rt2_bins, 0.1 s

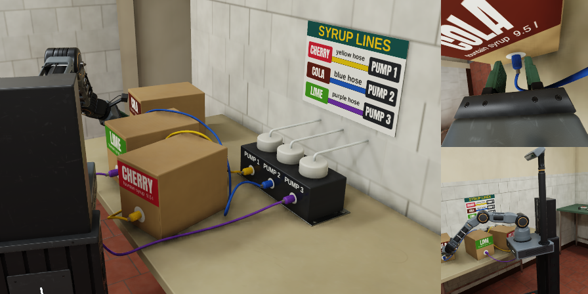R 707 -196 98, 39 -71 -58, -91 -21 -35, 36. Base. Camera -1118 -207 751, 90 -18 -39, -19 -98 0

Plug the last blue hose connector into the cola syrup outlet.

0 124 134 145 128 127 127 158 128 128 128
